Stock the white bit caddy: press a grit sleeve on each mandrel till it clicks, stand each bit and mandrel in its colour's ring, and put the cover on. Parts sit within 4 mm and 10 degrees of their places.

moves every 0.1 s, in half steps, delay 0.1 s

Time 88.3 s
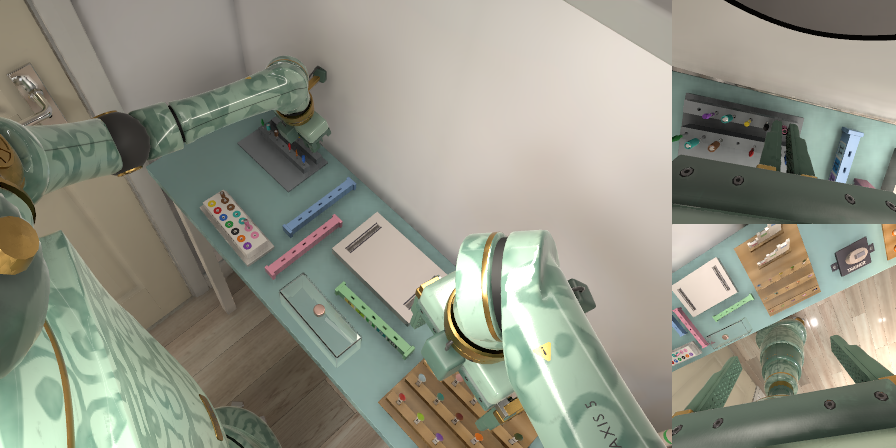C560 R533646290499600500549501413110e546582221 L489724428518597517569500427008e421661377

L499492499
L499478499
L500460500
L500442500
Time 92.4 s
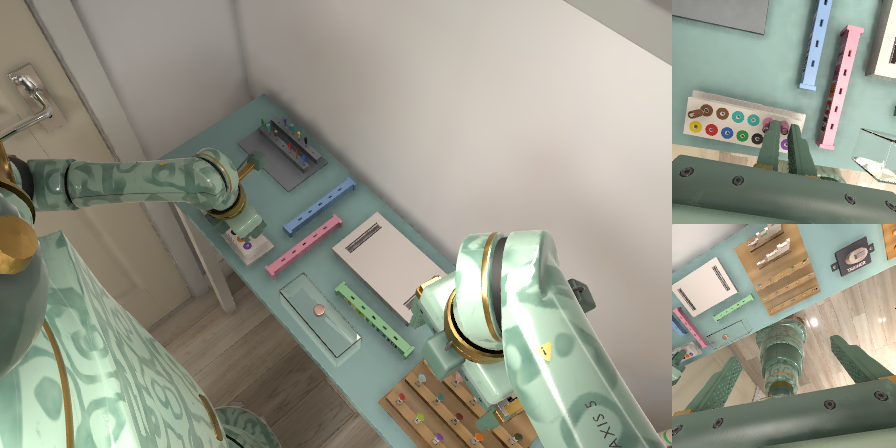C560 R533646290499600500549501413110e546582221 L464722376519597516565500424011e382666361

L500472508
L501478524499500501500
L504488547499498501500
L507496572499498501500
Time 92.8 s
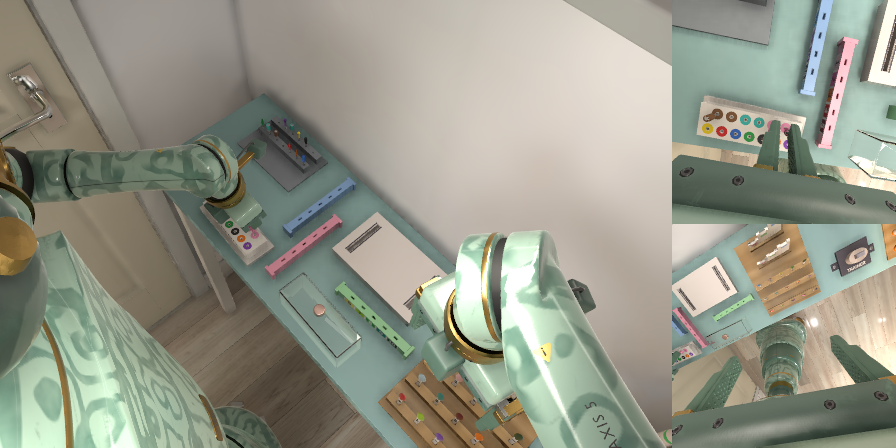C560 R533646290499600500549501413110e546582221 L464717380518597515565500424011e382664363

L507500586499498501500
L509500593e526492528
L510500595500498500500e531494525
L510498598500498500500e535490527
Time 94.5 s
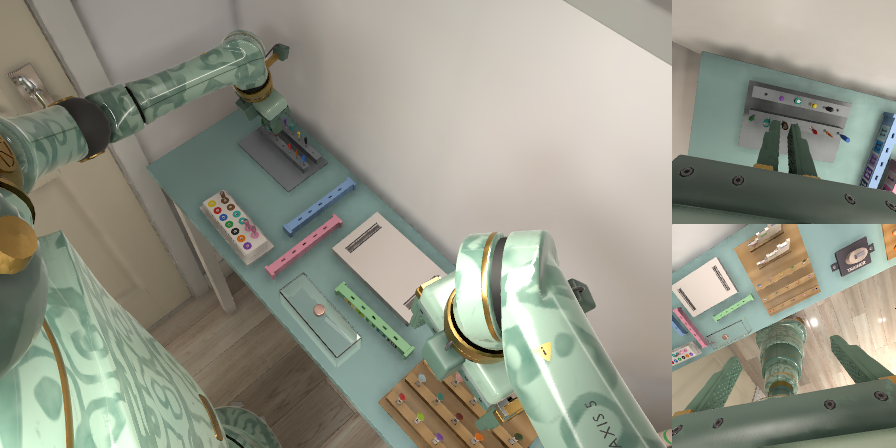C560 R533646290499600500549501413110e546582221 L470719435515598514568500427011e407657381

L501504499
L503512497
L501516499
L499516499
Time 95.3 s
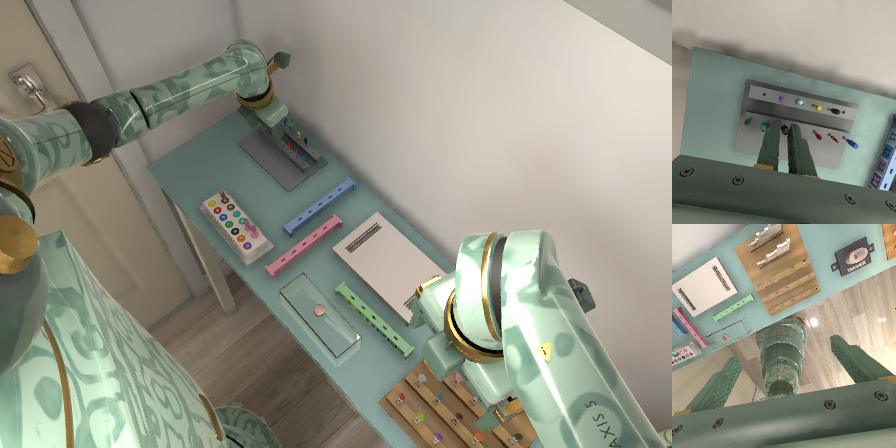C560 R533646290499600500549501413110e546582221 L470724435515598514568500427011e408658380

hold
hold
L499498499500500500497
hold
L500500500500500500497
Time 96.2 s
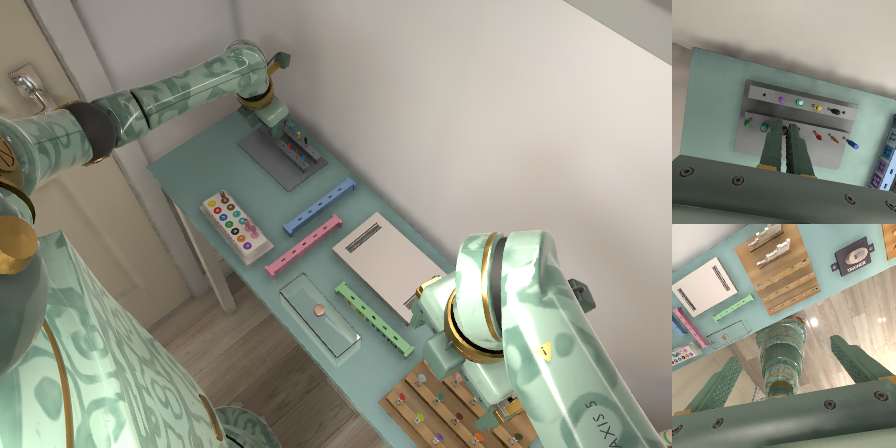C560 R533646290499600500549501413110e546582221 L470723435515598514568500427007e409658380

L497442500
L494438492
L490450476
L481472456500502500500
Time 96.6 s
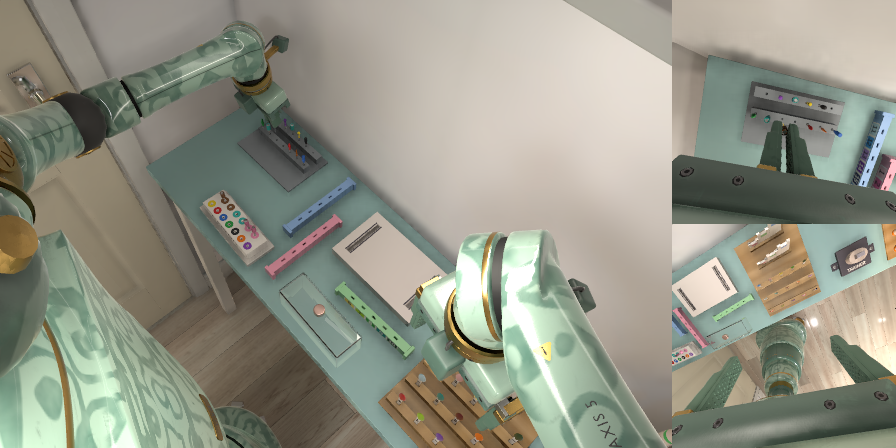C560 R533646290499600500549501413110e546582221 L470713435515598514568500427007e405655382

L470488436
L464498422499502501500
L462500414499504501500e433500476
L462500411
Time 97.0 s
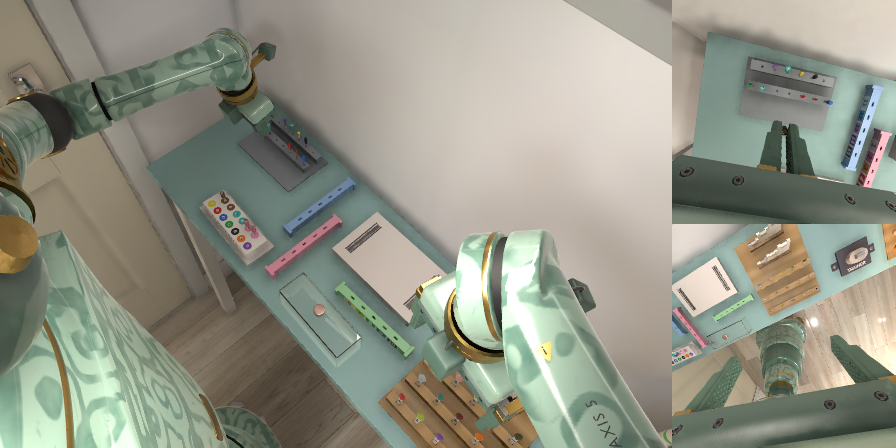C560 R533646290499600500549501413110e546582221 L465709425515598515568500426007e392654380

L462502411
L462502414497502500500
L463502418
L470502431500502500500e460498472
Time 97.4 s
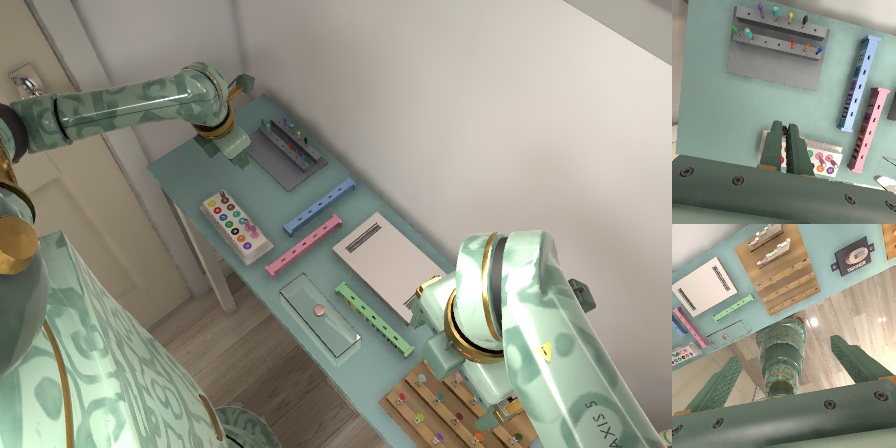C560 R533646290499600500549501413110e546582221 L457709406515598514566500425007e378653374

L477504449500504500500e472504475
L486506469
L494504486
hold
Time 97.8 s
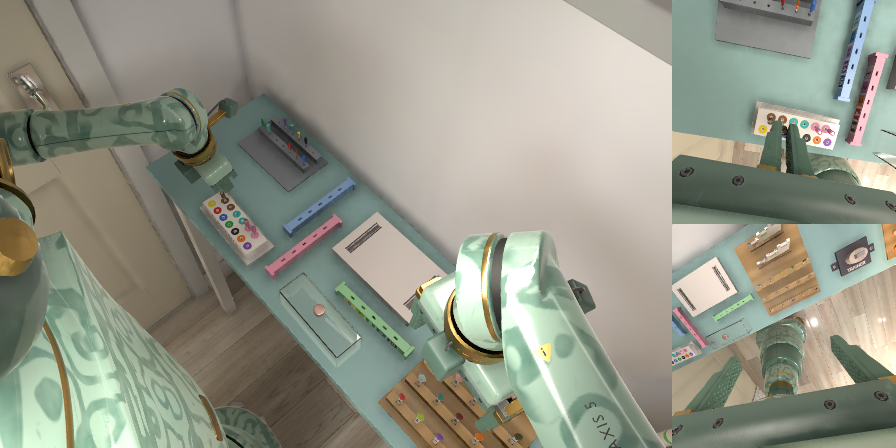C560 R533646290499600500549501413110e546582221 L451710392516598514564500423007e372653369

hold
L500520500
L497538500
L499538499
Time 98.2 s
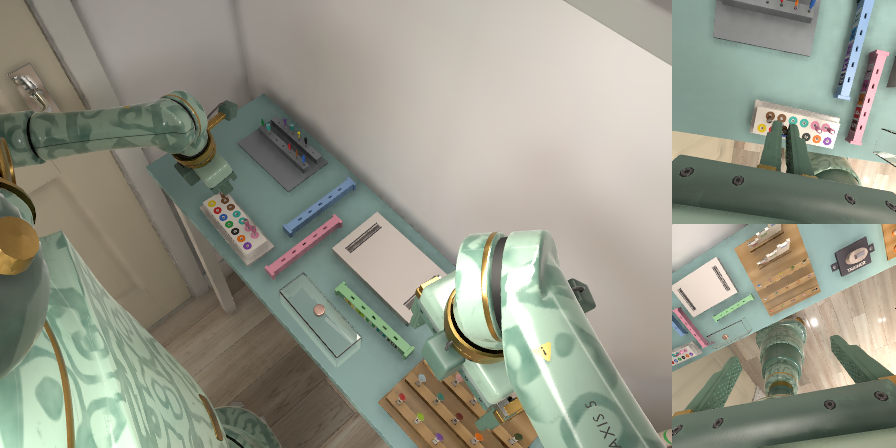C560 R533646290499600500549501413110e546582221 L451711392516598513564500423007e372654369

L499530499
L500522500
L500518500
L500518500
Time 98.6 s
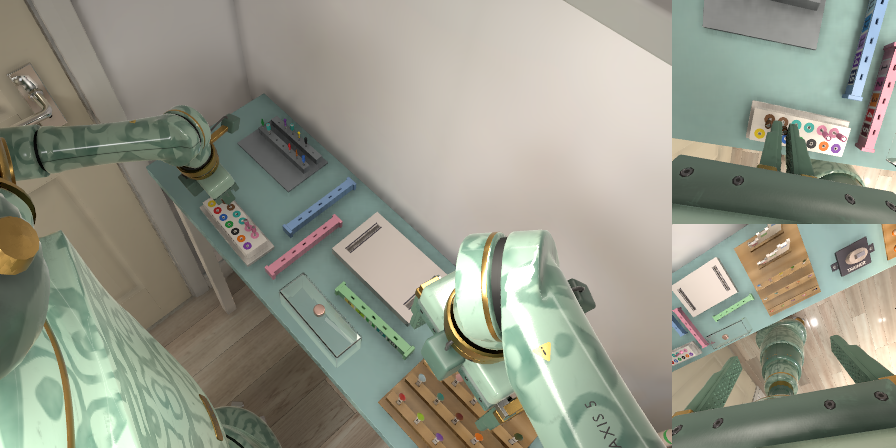C560 R533646290499600500549501413110e546582221 L451719392516598513564500423007e373657366

L500520500
L499514499
L499504499
hold
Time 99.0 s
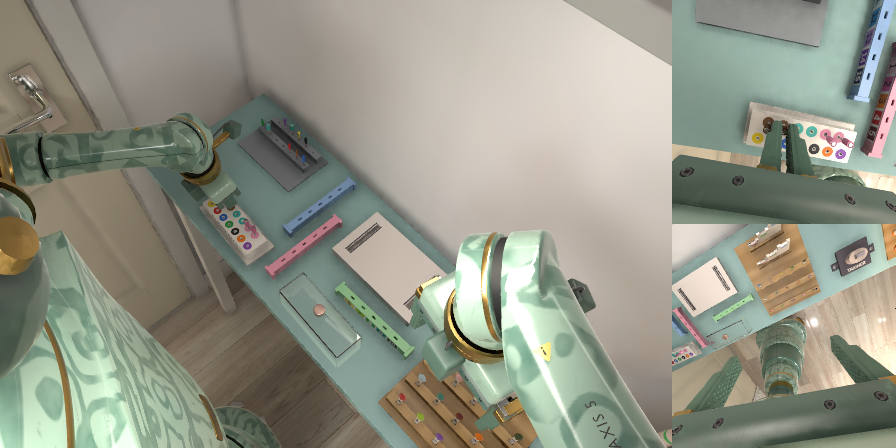C560 R533646290499600500549501413110e546582221 L451722392516598513564500423007e373658365

hold
L500502500500500500504
hold
hold
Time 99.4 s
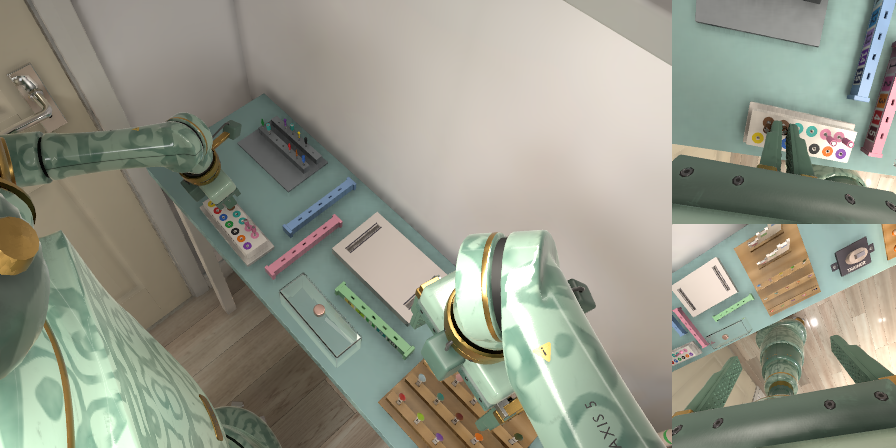C560 R533646290499600500549501413110e546582221 L451722392516598514564500423007e373658365

hold
L500490500
L500478500
L503474508
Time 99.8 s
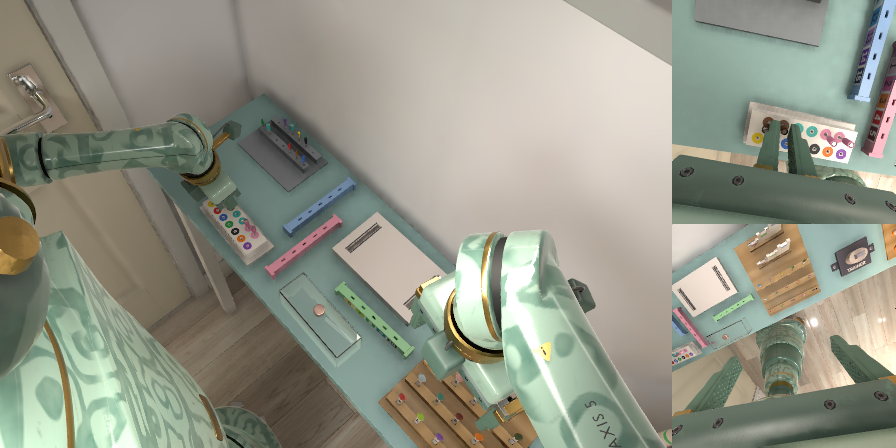C560 R533646290499600500549501413110e546582221 L451722392516598514564500423011e373658365

L507480524499498501500
L514488548
L521496569500498500500
L527498583500498500500e545506525
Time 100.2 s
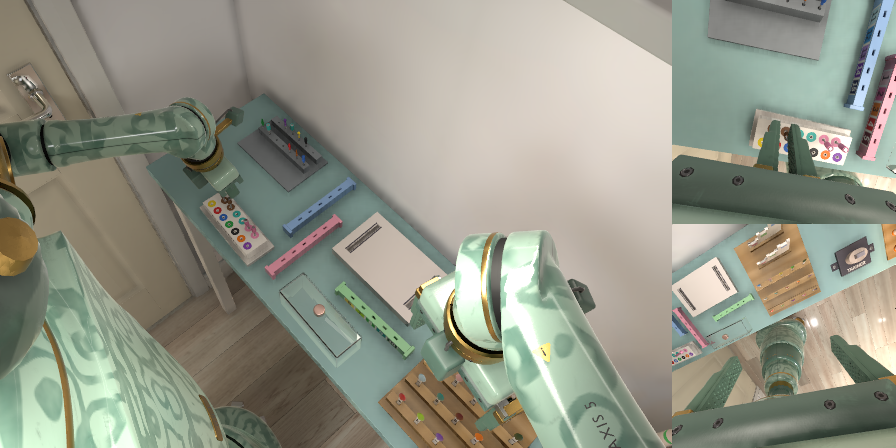C560 R533646290499600500549501413110e546582221 L453718397515598513565500424011e375656369

L529498590500498500500
L530498595501498499500
L530498595501496499500
L530500592
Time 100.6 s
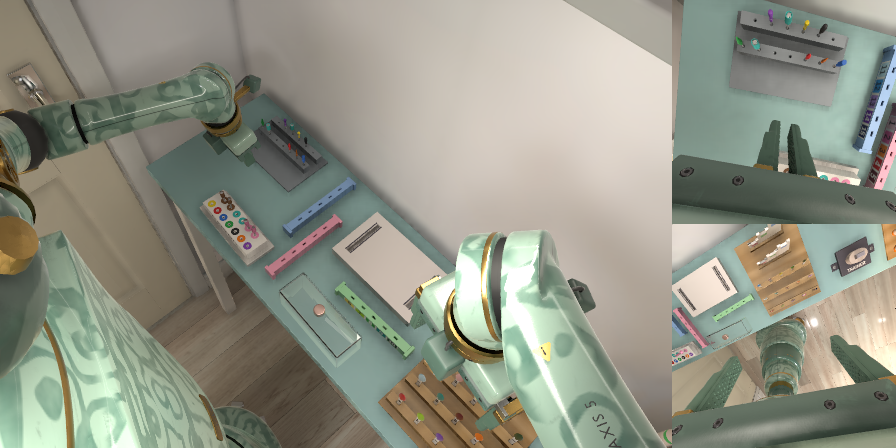C560 R533646290499600500549501413110e546582221 L459718417515598513566500425011e387657375

L529498588
L524502575503498500500
L519506555
L510508532501498501500
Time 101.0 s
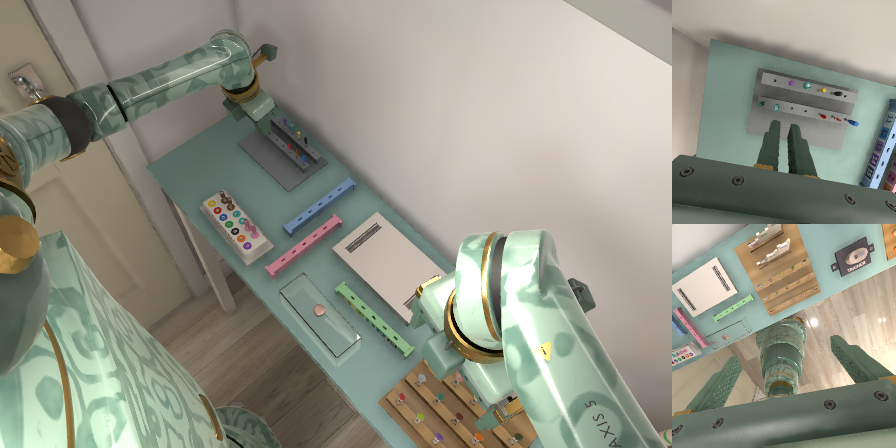C560 R533646290499600500549500413110e546582221 L465718435515598513568499426011e402656381

hold
hold
hold
hold
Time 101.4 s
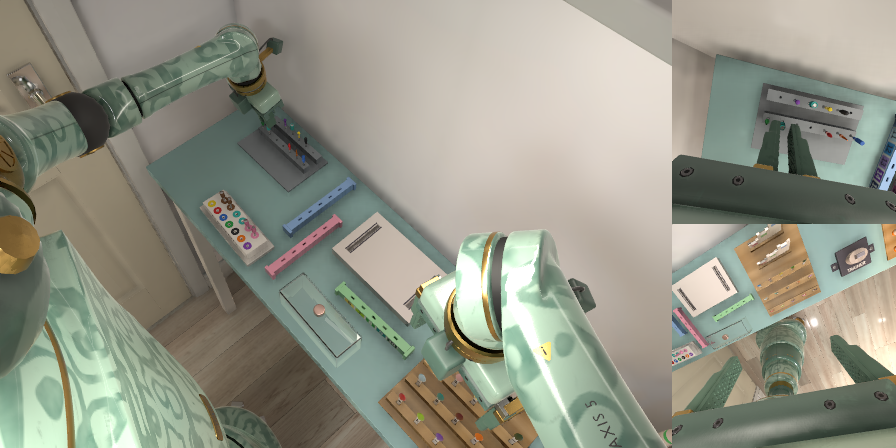C560 R533646290499600500549501413110e546582221 L466719439514598514568500427011e406656382

L499506501
L499514504501500499500
L499516501
L500516500
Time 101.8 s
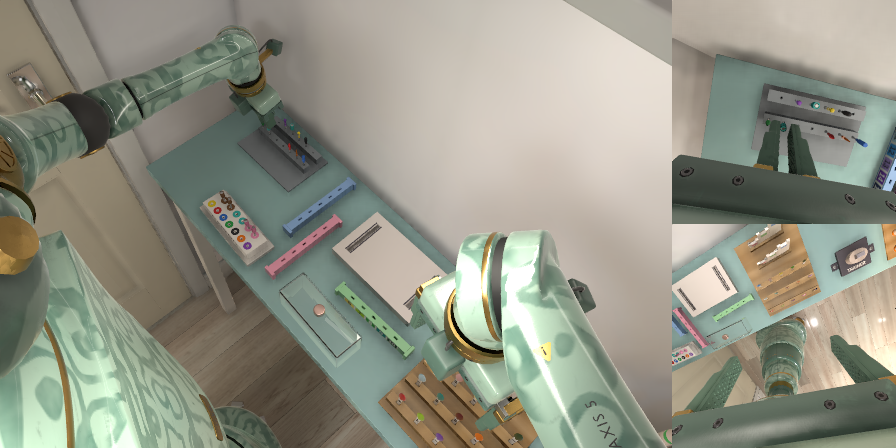C560 R533646290499600500549501413110e546582221 L466720440514598514569500427011e407656381

L500514497
L503510497
L501506499
L500502500
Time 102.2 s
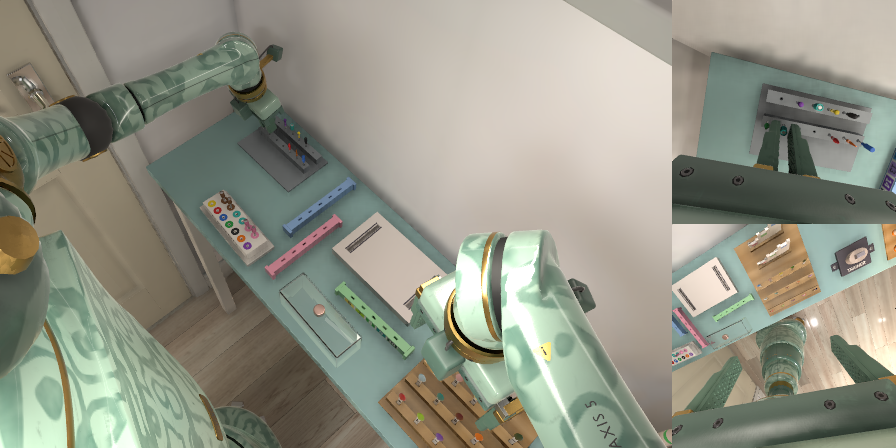C560 R533646290499600500549501413110e546582221 L466724439515598514568500427011e408657381

hold
hold
L499498499500498500497
hold
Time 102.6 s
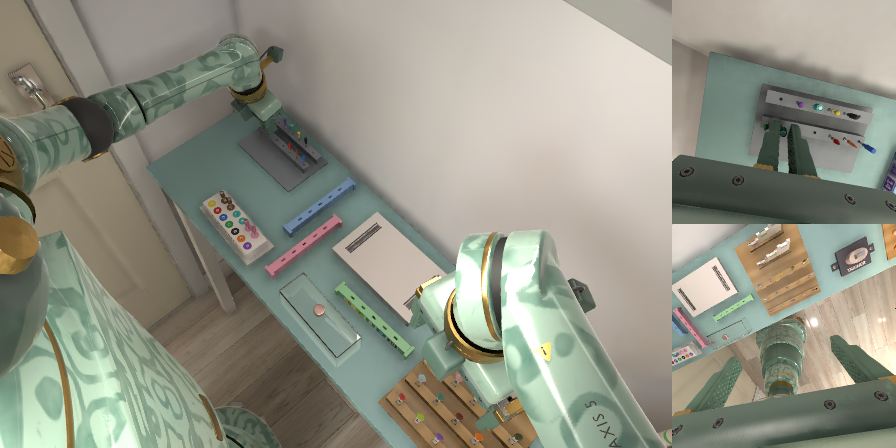C560 R533646290499600500549501413110e546582221 L466724440515598514569500427009e408657381

L500498500500500500497
hold
L499492499
L499480499
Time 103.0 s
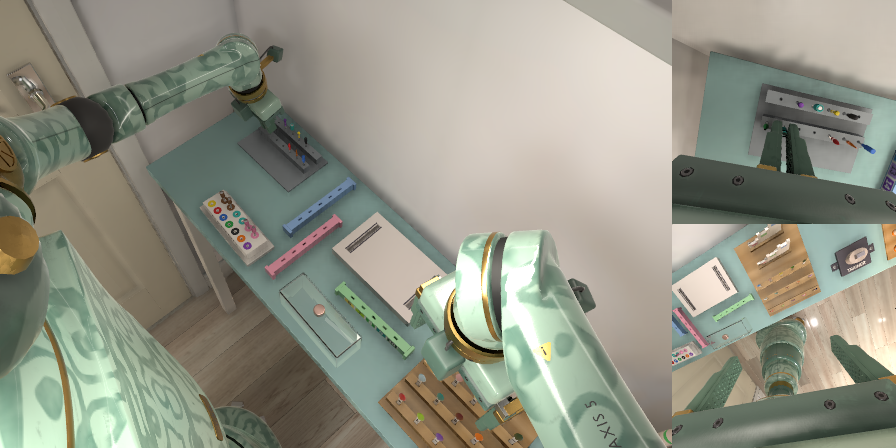C560 R533646290499600500549501413110e546582221 L466724439515598514569500427007e408657381

L499460501
L500440500
L497438489
L493454470500502500500
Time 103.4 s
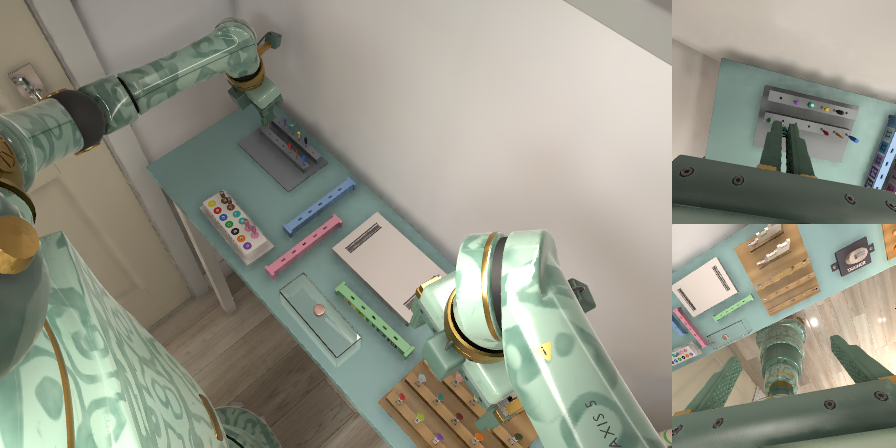C560 R533646290499600500549501413110e546582221 L466714439515598515569500428007e405655382

L487472451
L481488425497502500500e445506482
L478498408497504500500
L476500400
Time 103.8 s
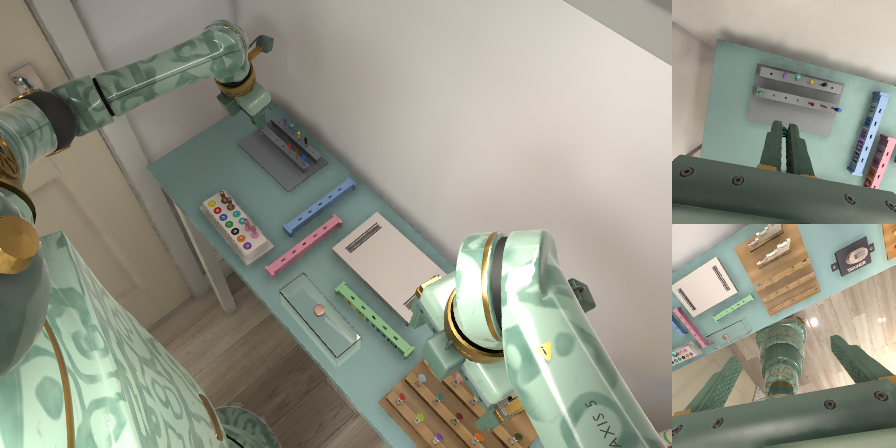C560 R533646290499600500549501413110e546582221 L463709427515598514568500426007e395654381

L474500395500502500500
L476502394
L477502398499502501500e455504469
L478502402499504501500
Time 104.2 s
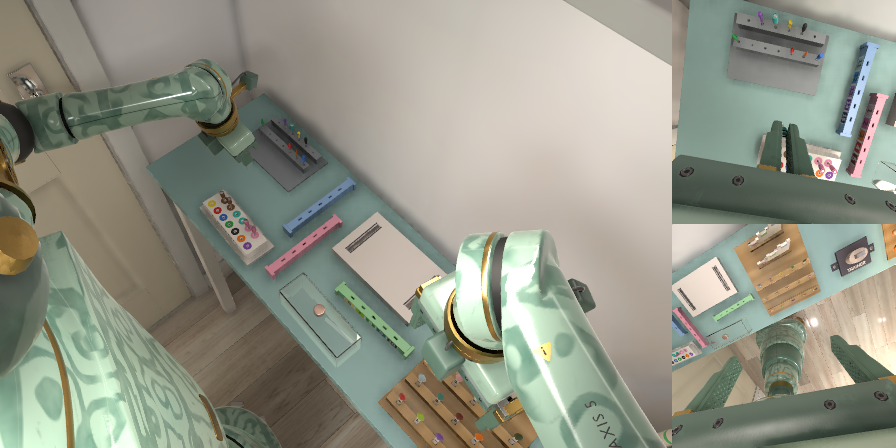C560 R533646290499600500549501413110e546582221 L458709405516598515566501425007e382654375

L481502417
L486506438497502500500
L491506463
L497504483
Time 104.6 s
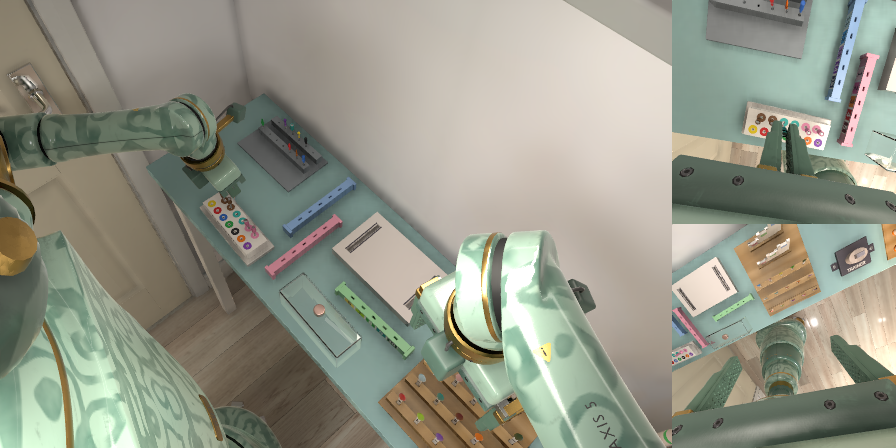C560 R533646290499600500549501413110e546582221 L455709390516598514565500424007e375655370

hold
hold
hold
L497518500
L497536500500502500500
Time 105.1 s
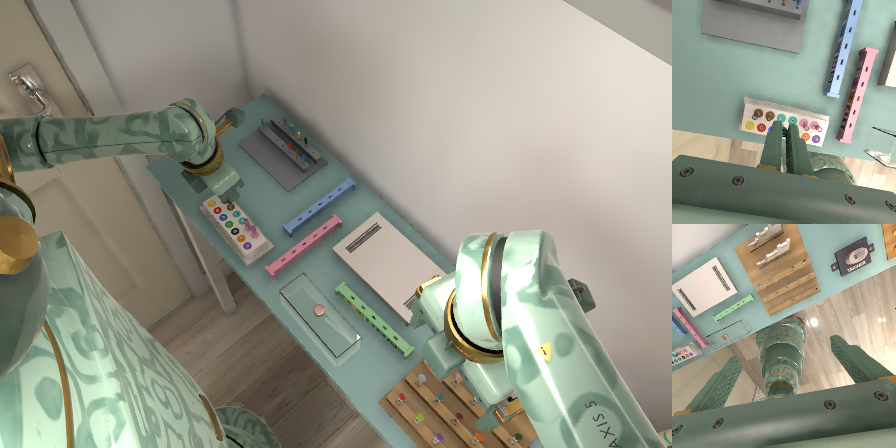C560 R533646290499600500549501413110e546582221 L454710388516598513565500424007e374655369

L500536500
L500528500
L499522499
L499518499
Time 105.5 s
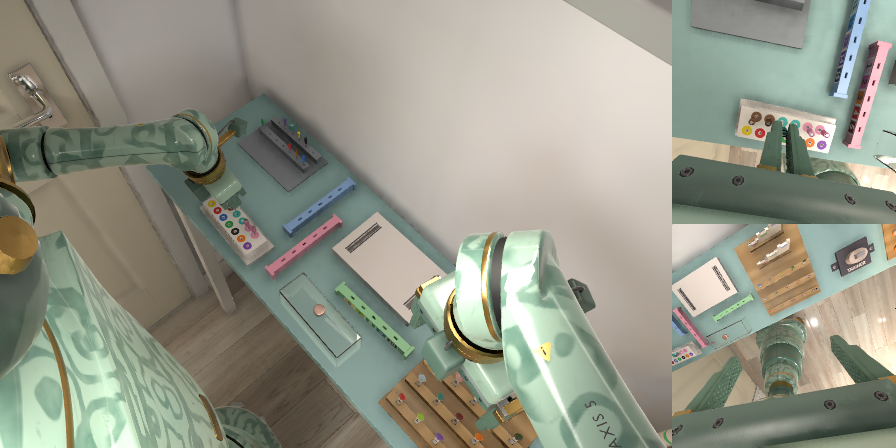C560 R533646290499600500549501413110e546582221 L454717388516598513564500423007e375658367

L500520500
L500520500
L500514500
hold
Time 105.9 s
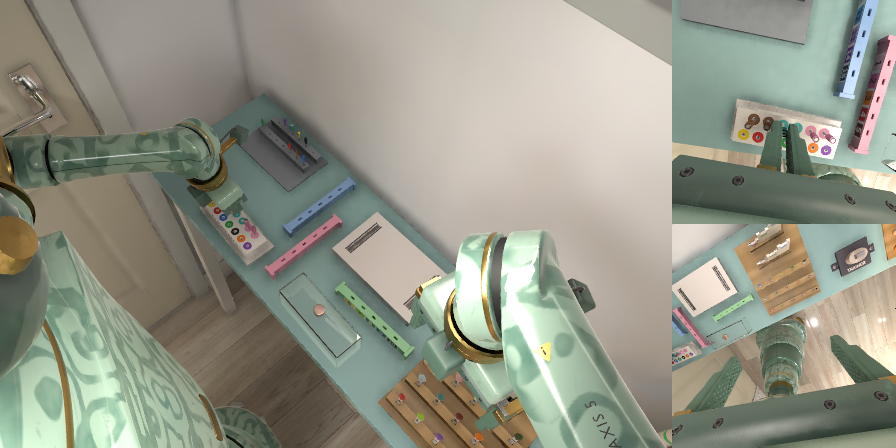C560 R533646290499600500549501413110e546582221 L454722388516598513564500423007e375660365

L499500499
hold
hold
L500500500500500500504
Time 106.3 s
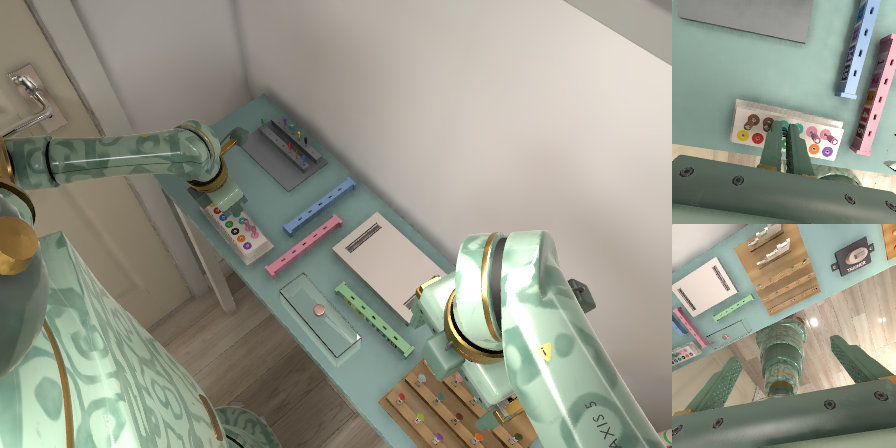C560 R533646290499600500549501413110e546582221 L454722388516598513564500423007e375660365

hold
hold
hold
L499496499
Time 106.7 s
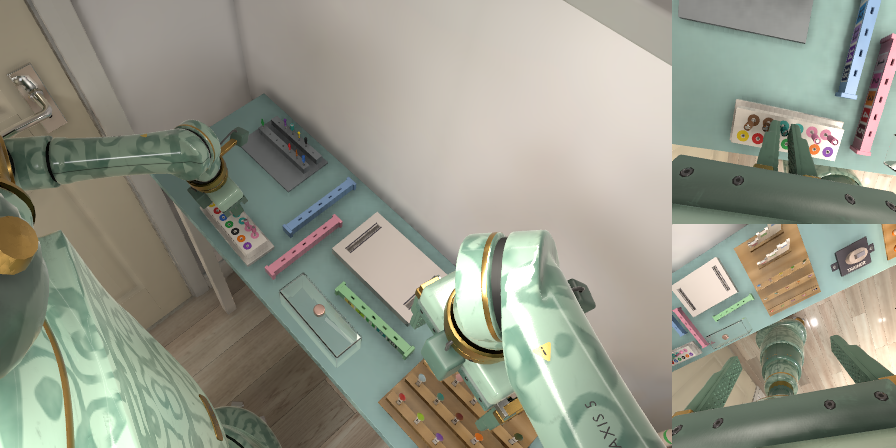C560 R533646290499600500549501413110e546582221 L454722388516598513564500423011e375660365

L500486500e499500499
L500474503
L506476514500498500500
L514484531
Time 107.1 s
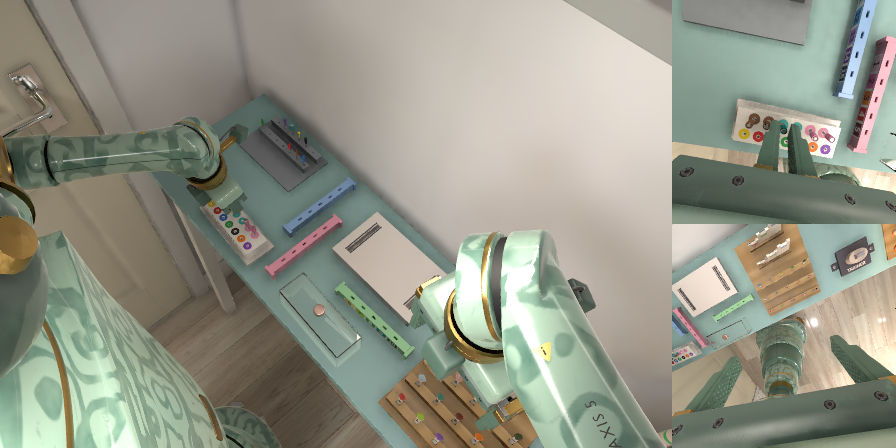C560 R533646290499600500549501413110e546582221 L454719388516598513564500423011e375659365

L524492552500498500500
L533498569500498500500
L537500579
L540498582501498499500
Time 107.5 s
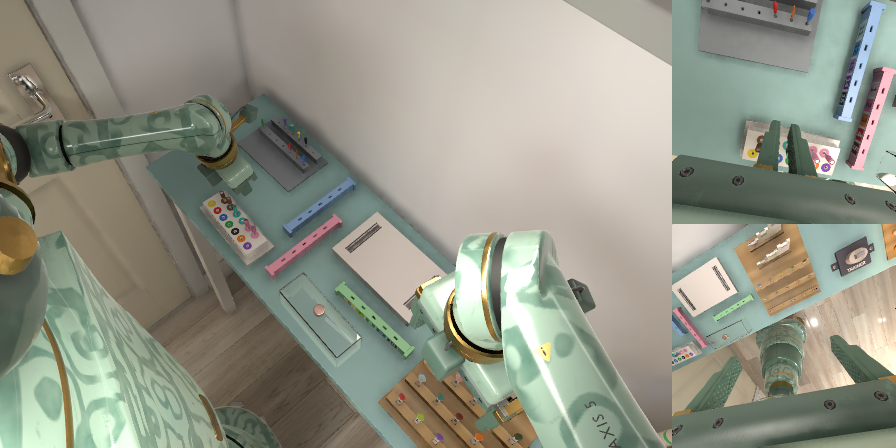C560 R533646290499600500549501413110e546582221 L458718397516598513565500424011e382659370

L538498583
L538498583500498500500
L540498585
L541498583503498500500
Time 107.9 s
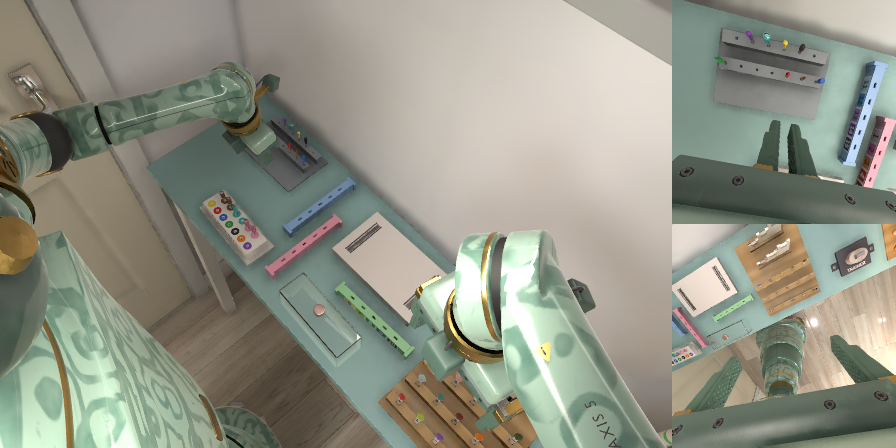C560 R533646290499600500549500413110e546582221 L466718415516598513566500425011e395659376

L537500579503498500500
L534500571501498499500
L527504558501498499500
L520510540503498500500
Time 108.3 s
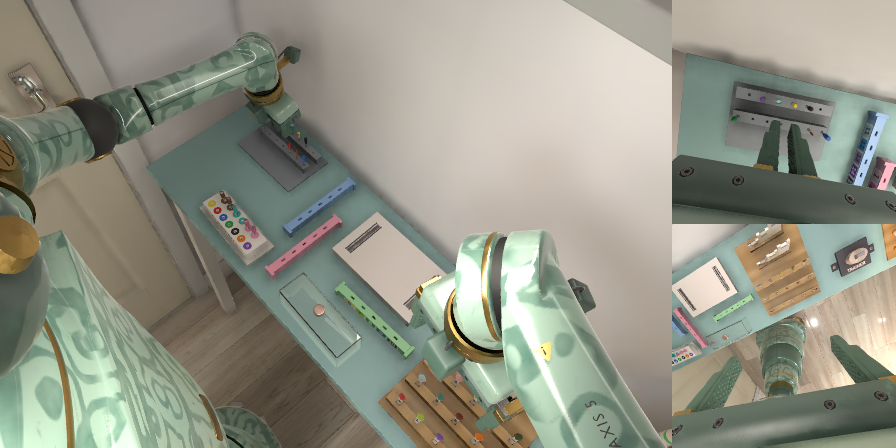C560 R533646290499600500549500413110e546582221 L476718434515598513568499426011e411657381

L510508518
L501502504
hold
hold
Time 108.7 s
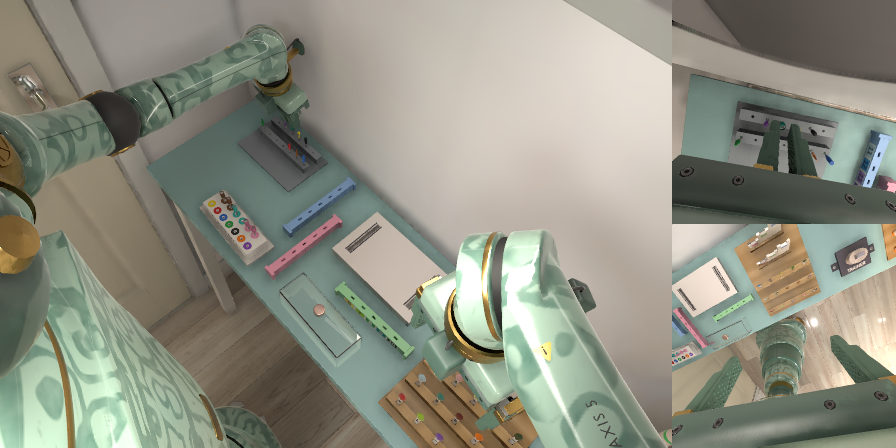C560 R533646290499600500549500413110e546582221 L478719439515598514568500427011e418655382

L499506501
L499512501500498500500
L499516501
L497516500
